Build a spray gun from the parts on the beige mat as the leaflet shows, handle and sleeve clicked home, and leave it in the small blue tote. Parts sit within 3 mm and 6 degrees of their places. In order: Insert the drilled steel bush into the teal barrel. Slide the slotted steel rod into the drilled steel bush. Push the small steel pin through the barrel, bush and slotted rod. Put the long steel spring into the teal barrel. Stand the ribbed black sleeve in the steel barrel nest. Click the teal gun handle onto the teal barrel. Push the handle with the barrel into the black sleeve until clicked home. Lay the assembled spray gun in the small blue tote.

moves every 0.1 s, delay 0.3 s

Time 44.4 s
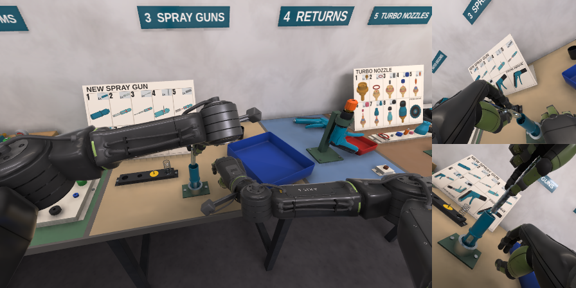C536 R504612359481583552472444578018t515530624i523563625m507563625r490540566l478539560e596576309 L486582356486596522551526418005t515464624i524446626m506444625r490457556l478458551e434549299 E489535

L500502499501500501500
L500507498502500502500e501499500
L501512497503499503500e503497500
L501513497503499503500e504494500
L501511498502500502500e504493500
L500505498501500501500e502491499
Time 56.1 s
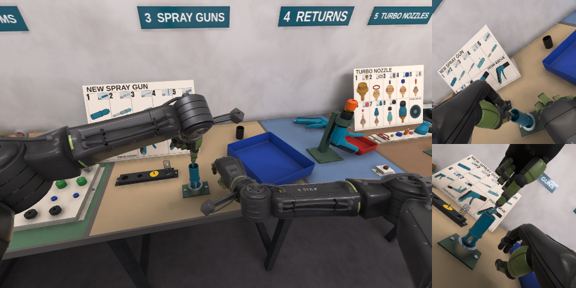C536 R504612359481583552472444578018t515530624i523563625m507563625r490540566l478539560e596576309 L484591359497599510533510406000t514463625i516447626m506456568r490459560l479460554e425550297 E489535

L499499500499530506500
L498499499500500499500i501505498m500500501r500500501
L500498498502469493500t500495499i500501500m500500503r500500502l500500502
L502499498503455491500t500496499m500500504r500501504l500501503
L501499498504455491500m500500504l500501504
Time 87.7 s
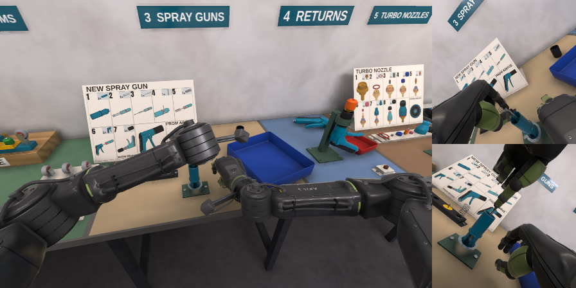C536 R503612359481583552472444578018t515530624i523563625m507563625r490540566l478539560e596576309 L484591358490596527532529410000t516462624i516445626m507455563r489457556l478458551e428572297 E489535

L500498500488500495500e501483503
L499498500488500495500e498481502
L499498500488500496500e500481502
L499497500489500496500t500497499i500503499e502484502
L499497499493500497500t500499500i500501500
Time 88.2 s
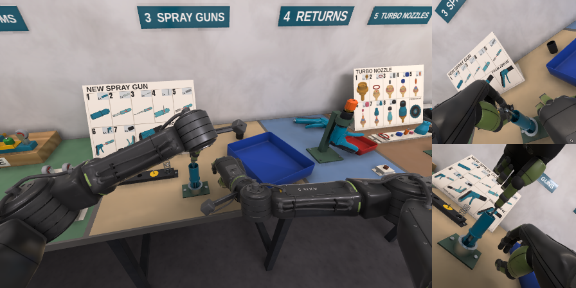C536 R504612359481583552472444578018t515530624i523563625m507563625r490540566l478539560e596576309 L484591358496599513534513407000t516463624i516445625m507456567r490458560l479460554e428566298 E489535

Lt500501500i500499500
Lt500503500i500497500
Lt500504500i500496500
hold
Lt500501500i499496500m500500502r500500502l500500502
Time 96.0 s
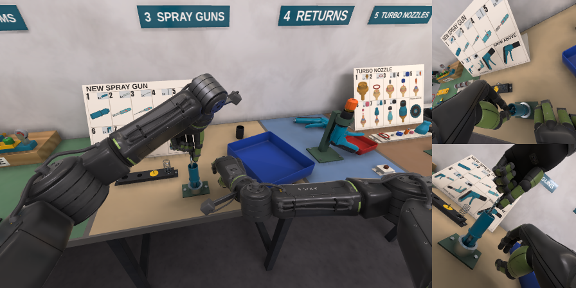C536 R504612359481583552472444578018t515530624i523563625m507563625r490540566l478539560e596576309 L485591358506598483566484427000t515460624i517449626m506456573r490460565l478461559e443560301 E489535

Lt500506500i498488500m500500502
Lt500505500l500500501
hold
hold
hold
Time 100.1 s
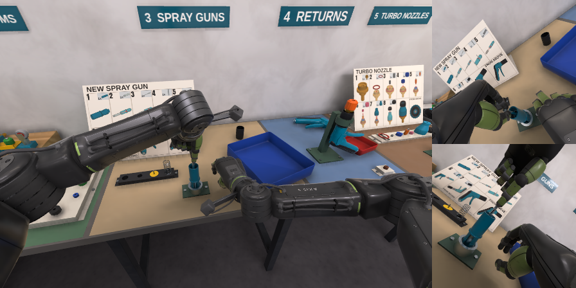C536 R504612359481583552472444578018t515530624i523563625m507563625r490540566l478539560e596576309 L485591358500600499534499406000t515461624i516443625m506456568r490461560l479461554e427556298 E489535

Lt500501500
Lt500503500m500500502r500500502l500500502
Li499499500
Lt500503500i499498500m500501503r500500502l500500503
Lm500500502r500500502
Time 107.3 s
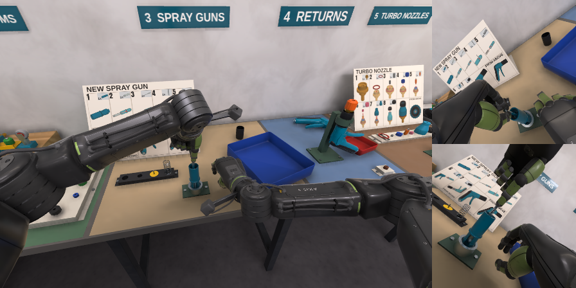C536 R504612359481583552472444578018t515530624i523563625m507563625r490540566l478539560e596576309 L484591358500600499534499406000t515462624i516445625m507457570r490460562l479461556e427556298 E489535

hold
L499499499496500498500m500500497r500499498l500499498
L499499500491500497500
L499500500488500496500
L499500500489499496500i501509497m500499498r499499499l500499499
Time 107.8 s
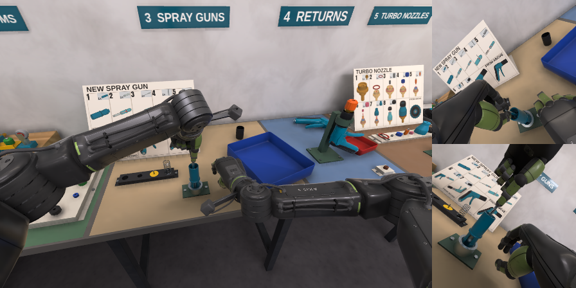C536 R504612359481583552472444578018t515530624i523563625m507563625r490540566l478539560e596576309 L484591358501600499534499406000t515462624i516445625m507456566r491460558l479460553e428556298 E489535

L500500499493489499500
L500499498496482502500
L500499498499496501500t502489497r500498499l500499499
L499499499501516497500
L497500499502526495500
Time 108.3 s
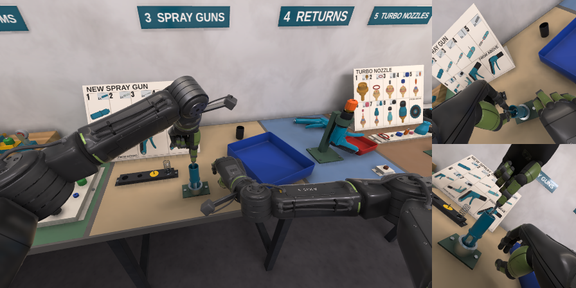C536 R504612359481583552472444578018t515530624i523563625m507563625r490540566l478539560e596576309 L485591358506598483543482412000t515462624i516445625m507455563r490459557l478459551e434555300 E489535

L498500499502524496500
L499499499500505499500
L500500499499484502500
L501499498499474504500
L501499498499476505500
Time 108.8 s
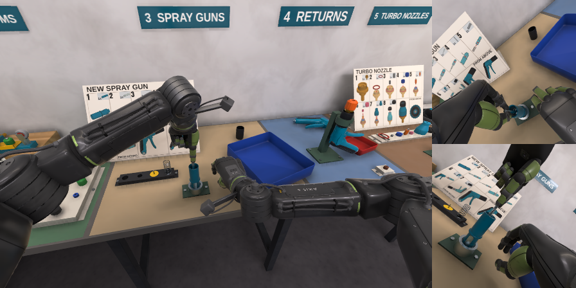C536 R503612359481583552472444578018t515530624i523563625m507563625r490540566l478539560e596576309 L484591358506598483518482403000t516462625i516445625m507455563r490457556l478458551e428558298 E489535

L499499499500495501500
L498499499501516497500
L497499499501526495500
L499499499501524496500
L500499499501505499500
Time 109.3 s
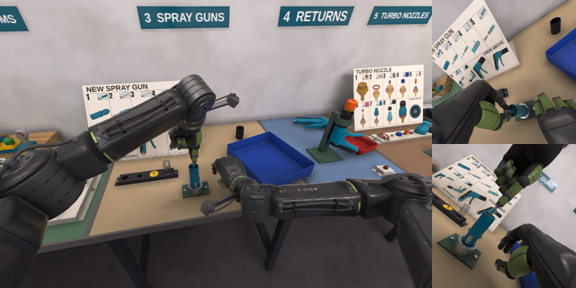C536 R504612359481583552472444578018t515530624i523563625m507563625r490540566l478539560e596576309 L484591358506598483542482411000t515462624i516445625m507455563r490457556l478458551e431557299 E489535

L500499499500486502500
L500499499499485503500
hold
L499499498500499500500
hold
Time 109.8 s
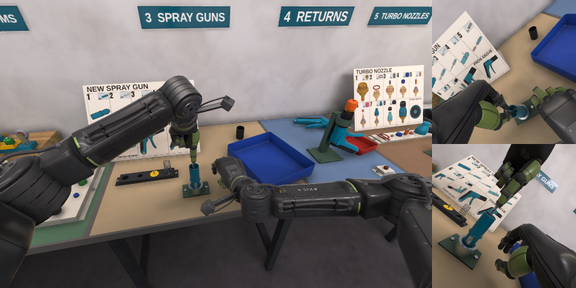C536 R504612359481583552472444578018t515530624i523563625m507563625r490540566l478539560e597576309 L485591358506598483531482407000t516462625i516445625m507455563r490457556l478458551e431558299 E489535

hold
hold
hold
L499500499
hold
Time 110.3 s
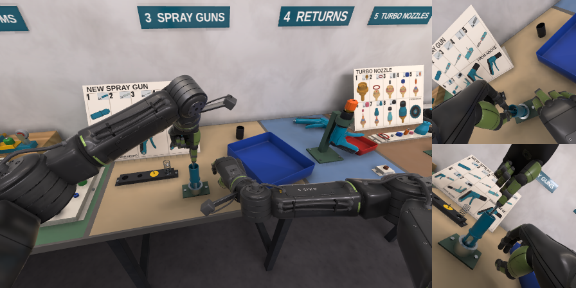C536 R504612359481583552472444578018t515530624i523563625m507563625r490540566l478539560e596576309 L485591358506598483533481407000t516462625i516445625m507455563r490457556l478458551e431558299 E489535

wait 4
L500500499
hold
L500499499500510498500
L500499499501528495500
L499500499501530494500
L499499498500500499500
L500499498498468505500
L502499498498454509500
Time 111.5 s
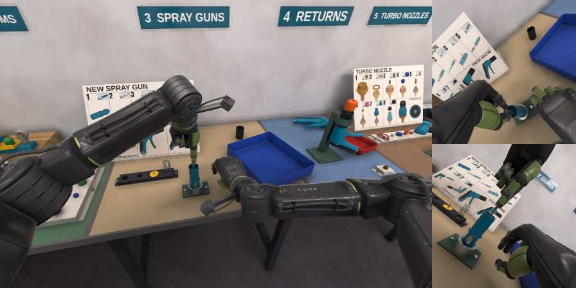C536 R504612359481583552472444578018t515530624i523563625m507563625r490540566l478539560e596576309 L485591358506598482508481402000t516462625i516445625m507455563r490457556l478458551e425560298 E489535

L501498499498454509500t500490496i501508497
L500498499499483503500t500493497i501507497
L498499499501520497500
L496499498500498500500
hold
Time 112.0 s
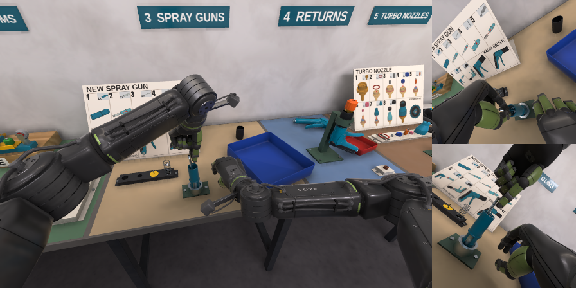C536 R504612359481583552472444578018t515530624i523563625m507563625r490540566l478539560e596576309 L485591358507598482559481422000t516458623i517448625m507455563r490457556l478458551e438557301 E489535

hold
hold
hold
L499499499t500498499i500502499m500499499r500499499
Lt500501500i500499500m500500502r500500501l500501501
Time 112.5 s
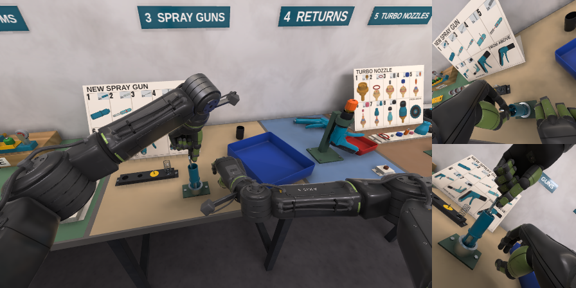C536 R504612359481583552472444578018t515530624i523563625m507563625r490540566l478539560e597576309 L485591358507598482558481421000t515459623i517448624m507455563r490457556l478458551e439557301 E489535

Lt500505500i500494501m500501507r500501504l501502505
Lt500508501i499491501m500503508r500504507
Lt500508501i499491501m499501508r500502505l501502507
hold
Lt500502500m500499503r500500502
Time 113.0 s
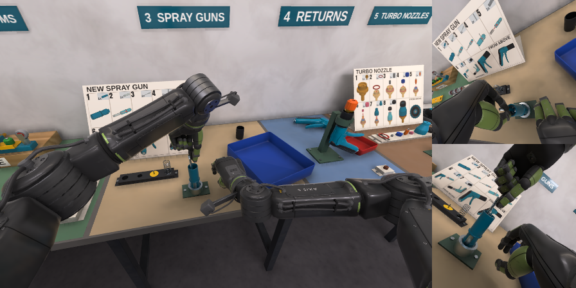C536 R504612359481583552472444578018t515530624i523563625m507563625r490540566l478539560e596576309 L485591358507598482558481421000t515462623i517445625m507456567r490458558l478460553e439557301 E489535

Lr500500502
Lm500500501r500500502l500500501
Lr500500502
Lr500500502
L499498499
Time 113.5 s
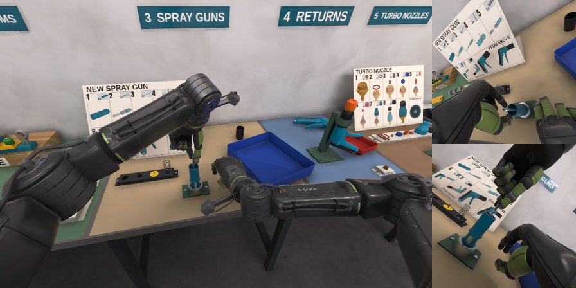C536 R504612359481583552472444578018t515530624i523563625m507563625r490540566l478539560e596576309 L485591358507598482558481421006t515468624i516437626m507456574r490460564l479461559e439557301 E489535

L499494499e499494499
L499489498e500487500
L499482498e500482499
L499477498e500478498
L499479498e501480498
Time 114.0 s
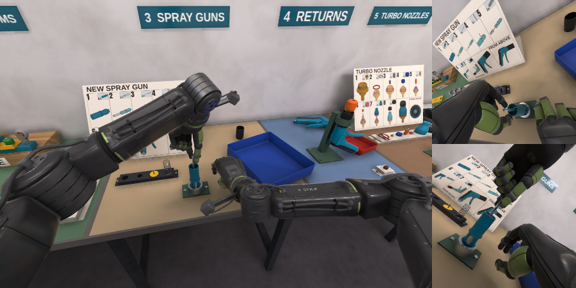C536 R504612359481583552472444578018t515530624i523563625m507563625r490540566l478539560e596577309 L485590358507598482558481421006t515468624i516437626m506457574r490460566l479461560e438555300 E489536

L499485499e501485498
L499492499
hold
hold
hold
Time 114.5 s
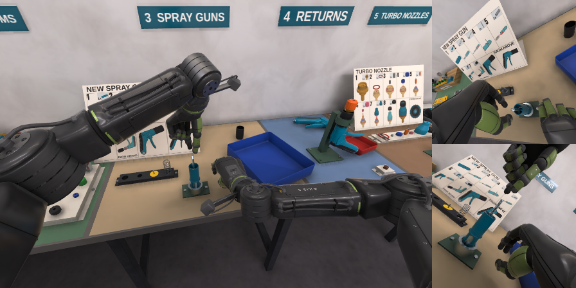C536 R504612359481583552472444578018t515530624i523563625m507563625r490540566l478539560e596576309 L485581358507598482558481421006t515468624i516437626m506457574r490460566l479461560e439546300 E489536

hold
Lt499503501i500495501m500500503
Lt499516503i500481503m499496520
Lt500531502i502469501m498475542
Lt500538498i506465497m498451545
Lt501529496i506475495m501450529
L500498499i506487497m502463508
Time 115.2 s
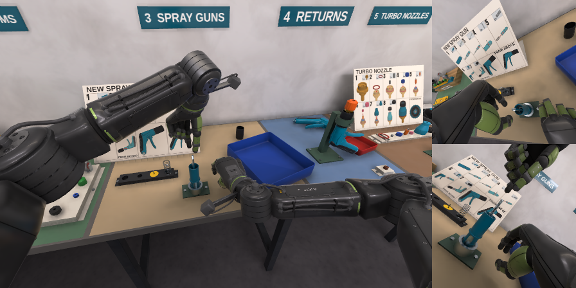C536 R504612359481583552472444578018t515530624i523563625m507563625r490540566l478539560e596576309 L485581358507598482558481421022t514477626i516424628m506456587r490460566l479461560e439546300 E489535

Lm502480500
Li502500500
L499499498t500494501i500506501m500505500
L497499498502500498500t500489501i500514501m500513500
L495500498504500495500t500485501i500515501m500513500e483499497
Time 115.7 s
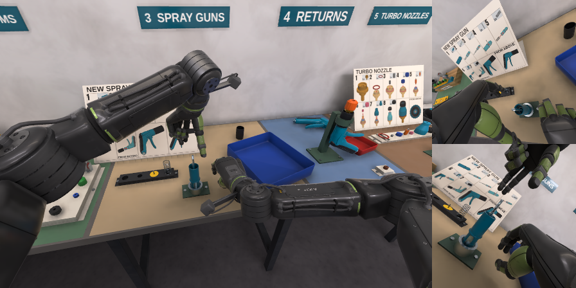C536 R504612359481583552472444578018t515530624i523563625m507563625r490540566l478539560e596576309 L485581358507598481558481421096t515512623i524393624m506396625r490460566l479461560e439546300 E489535

L491500497508500489500t500487500i500513500m500512500e467500494
L488500496512500484500t499488500i500512500m500512500
L486501495513501481500t499487500i500512500m500512500
L486502495514501479500t500487500i500512500m500512500
L487502495515500479500t500489500i500512500m500512500
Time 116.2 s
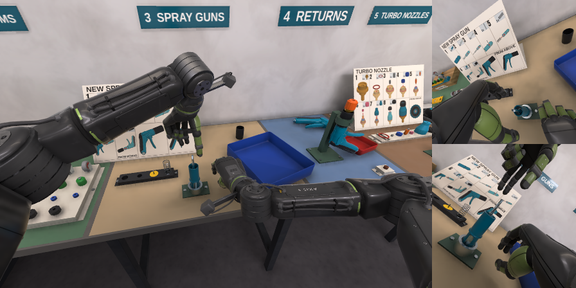C536 R504612359481583552472444578018t515530624i523563625m507563625r490540566l478539560e596576309 L483581358518598490556481419068t515495624i524412625m506412625r490460566l479461560e426547297 E489536

L487503495515500479500t500490500i500512500m500512500e458537477
L488504495515501479500t500491500i500511500m500511500
L489506496515501478500t500490500i500505500m500505500
L492507497514500478500t500496500i500503500m500504500
L494509498514500479500t500496500
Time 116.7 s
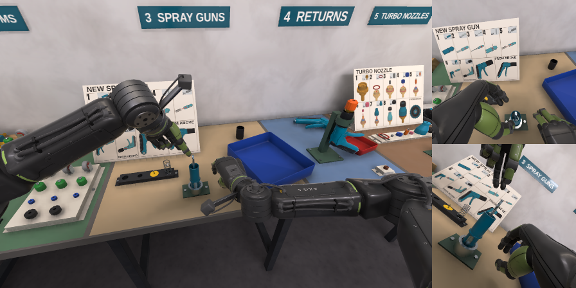C536 R504612359481583552472444578018t515530624i523563625m507563625r490540566l478539560e597576309 L478582356553583515549484414031t515478625i524432626m506431625r490460566l479461560e402565286 E489535

L496511499515500479500t500498499i500503499m500502499
L498512499516500479500t500498500i500501500m500501500
L501513499515501479500
L503515500515501478500
L504515501515500479500
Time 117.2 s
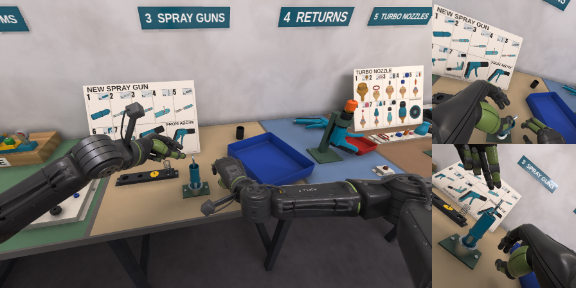C536 R504613359481583552472444578018t515530624i523563625m507563625r490540566l478539560e597577309 L476586356580550533544490411018t515470624i524437625m506437625r490460566l479461560e392586270 E489535

L505515501514500480500
L504512500511500485500
L503508500507500490500
hold
L500500500501500498500
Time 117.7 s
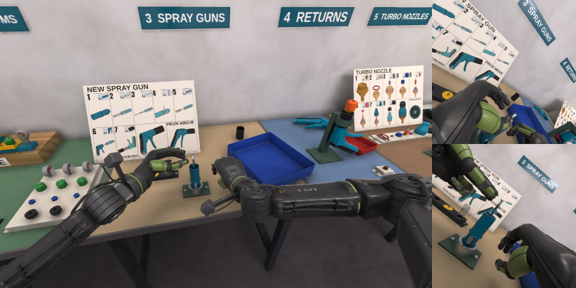C536 R504613359481583552472444578018t515530624i523563625m507563625r490540566l478539560e597576309 L478592356591508540540499408017t515470625i524437626m506437625r490460566l479461560e400610257 E489535

L500499499
hold
hold
hold
L504499499
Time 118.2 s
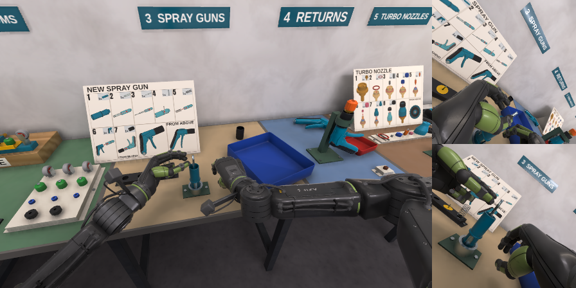C536 R504613359481583552472444578018t515530624i523563625m507563625r490540566l478539560e596577309 L478594356592500540540500408017t515470625i524437626m506437625r490460566l479461560e403613256 E489535

L508499499
L510499500
L511499501
L509499501
L505500501e503501504
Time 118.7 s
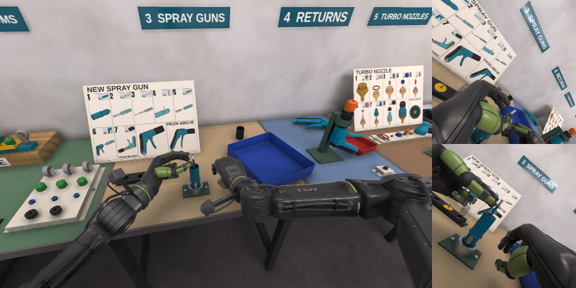C536 R504613359481583552472444578018t515530624i523563625m507563625r490540566l478539560e597577309 L481594356592500540540500408017t515470625i524437626m506437625r490460566l479461560e405615257 E489535

L502499500e500500503
Le500500501
hold
hold
Lt500495500i500506500m500505500
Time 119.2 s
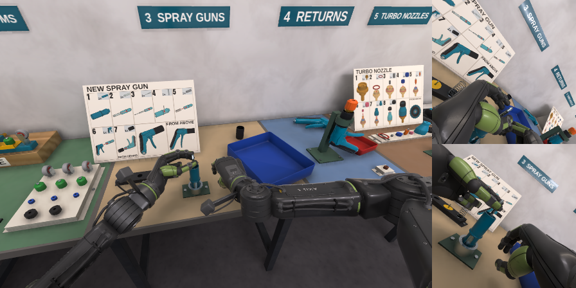C536 R504612359481583552472444578018t515530624i523563625m507563625r490540566l478539560e596576309 L484593357592500540540500408017t515470625i524437626m506437625r490460566l479461560e407615258 E489536

hold
Lt500495500i500506500m500505500
Lt500495500i500506500m500505500
Lt500495500i500506500m500505500
Lt500499500m500505500
Lt500497499m500501499
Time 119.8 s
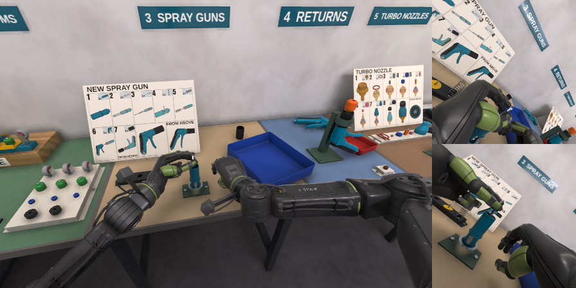C536 R504612359481583552472444578018t515530624i523563625m507563625r490540566l478539560e596576309 L484593357592500540540500408007t515465625i524443626m506442625r490460566l479461560e407615258 E489535

Lt501490497i499505498m500503498r500500499l500500499
Lt502482494i498507497m500505497r500500497l501500497
Lt502479492i497509496m499507496
Lt502481493r500500497l501499497
Li498511496m499508496r500500497l501500497
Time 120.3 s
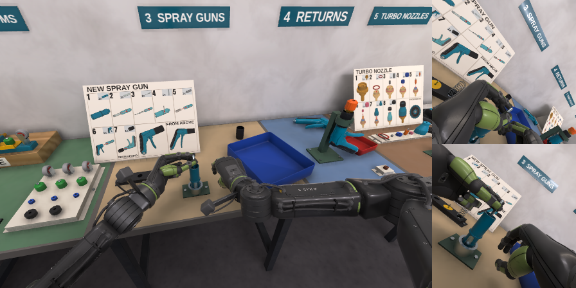C536 R504612359481583552472444578018t515530624i523563625m507563625r490540566l478539560e596576310 L484593357592500540540500408002t515464625i524446626m506446625r490460565l479461559e407615258 E489535

Li498511496r500500497l500500498
Lr500500497l500500498
hold
Lr500499497l500499498
L499499498
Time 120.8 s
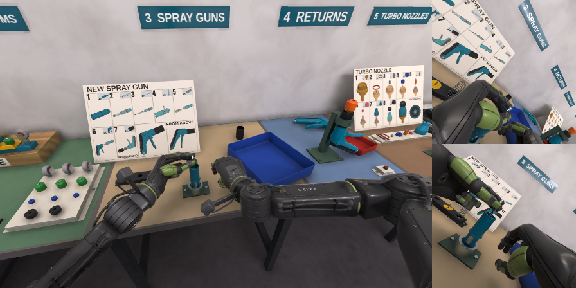C536 R504612359481583552472444578018t515530624i523563625m507563625r490540566l478539560e596576310 L484593357592500540540500408001t515462625i524446626m506446625r491460560l479461554e407615258 E489535

L498499498499501500500
L499499499499507501500r499499499l500499499
L500499500498511502500
L498499500497502503500
L499499498497490503500r500499499l500499499
L502499495498484503500
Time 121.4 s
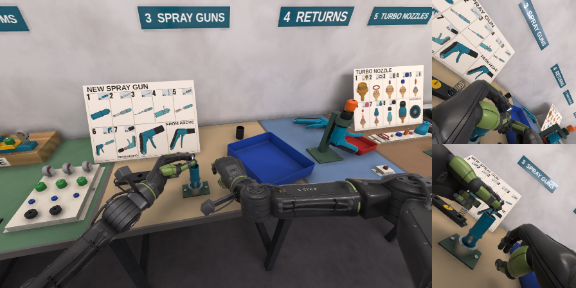C536 R504612359481583552472444578018t515530624i523563625m507563625r490540566l478539560e596576310 L484593357594501534534499406001t515462625i524446626m506446625r490459557l478459552e401608261 E489535

L501499496498484503500
L499498499497496503500
L499498501496510502500
L498498503497516502500m500504498r500499500
L498498502497515501500
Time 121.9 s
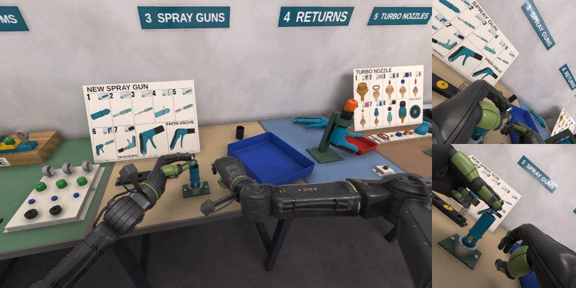C536 R504612359481583552472444578018t515530624i523563625m507563625r490540566l478539560e596576310 L484593356587508549549497413000t515457623i523450625m506449623r490458556l478458551e409616259 E489535

L498498499499503501500
L500499496500490501500
L502500495501484501500
L500498497502485501500
L499499499501496500500t501495499i499503499m500501500r499499498l500499498
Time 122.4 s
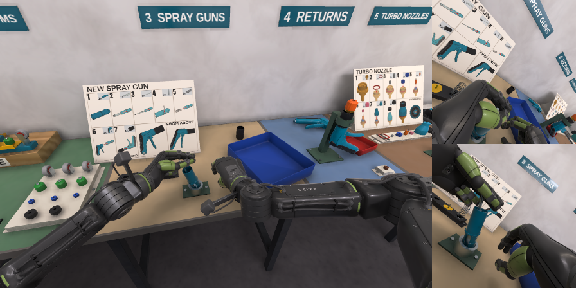C536 R504612359481583552472444578018t515530624i523563625m507563625r490540566l478539560e597576309 L484594356593513535536494407000t515456623i523450625m506450623r490457556l478458551e402608262 E489535

L499499501499508499500t500501500i500501499m500498501r500500499l500500499
L498499501499509499500i500501500r500501501l501501502
Lr500502504l501502503
Lt500498500m500500501l501501503
Li499502499m500501500r500501503l501501502
